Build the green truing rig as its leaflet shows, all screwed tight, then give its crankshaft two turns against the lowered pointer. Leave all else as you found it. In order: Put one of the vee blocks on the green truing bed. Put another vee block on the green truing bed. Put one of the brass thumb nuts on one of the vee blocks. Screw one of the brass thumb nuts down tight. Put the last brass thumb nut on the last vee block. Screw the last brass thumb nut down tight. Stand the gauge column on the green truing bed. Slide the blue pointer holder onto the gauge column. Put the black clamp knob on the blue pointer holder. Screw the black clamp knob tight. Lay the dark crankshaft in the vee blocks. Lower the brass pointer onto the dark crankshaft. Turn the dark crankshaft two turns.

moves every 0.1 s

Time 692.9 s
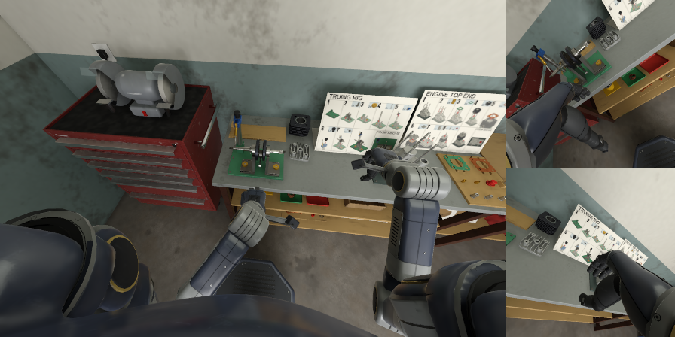C555 R593619334509597521534477591047t515516624i522578625m504578626r487578622l472580609e583627242 L503644307500600500490500401096t515512623i521394624m504393625r487393622l472396602e453630230

hold
hold
hold
hold
hold
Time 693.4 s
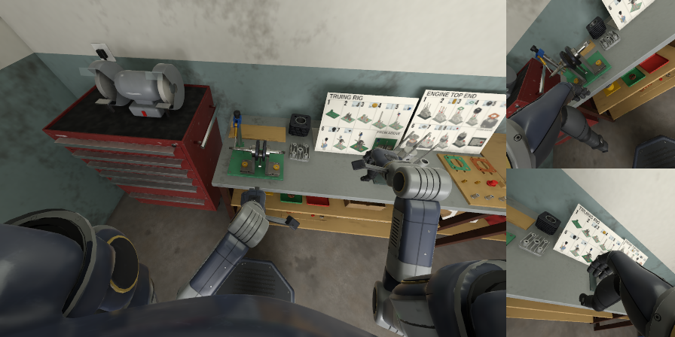C555 R593619333509597521534477591047t515516624i522578625m504578626r487578622l472580609e583628242 L503644307500600500490500401096t515512623i521394624m504393625r487393622l472396602e453630230

hold
hold
hold
hold
hold
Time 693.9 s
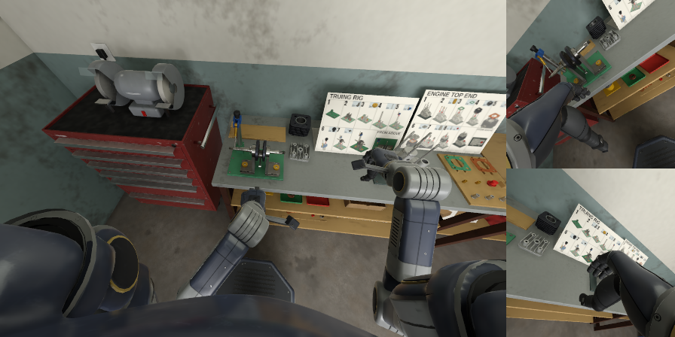C555 R593619333509597521534477591047t515516624i522578625m504578626r487578622l472580609e583627241 L503644307500600500490500401096t515512623i521394624m504393625r487393622l472396602e453630230

hold
hold
hold
hold
hold
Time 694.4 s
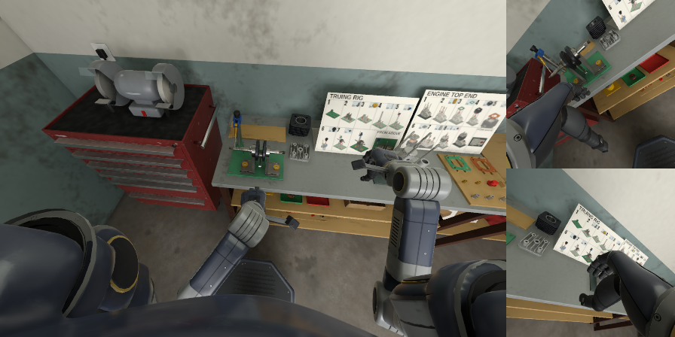C555 R593619333509597521534477591047t515516624i522578625m504578626r487578622l472580609e583627241 L503644307500600500490500401096t515512623i521394624m504393625r487393622l472396602e453630230

hold
hold
hold
hold
hold
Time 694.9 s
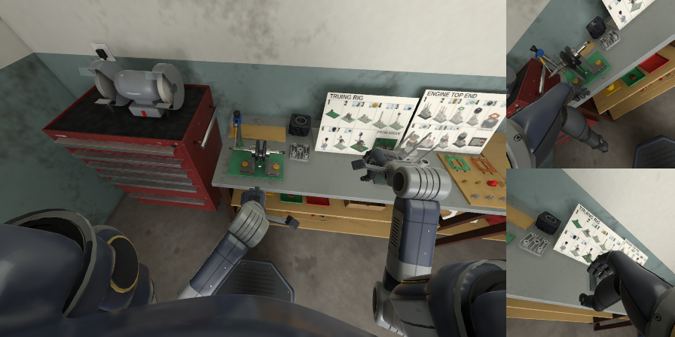C555 R593619333509597521534477591047t515516624i522578625m504578626r487578622l472580609e583627241 L503644307500600500490500401096t515512623i521394624m504393625r487393622l472396602e453630230

done
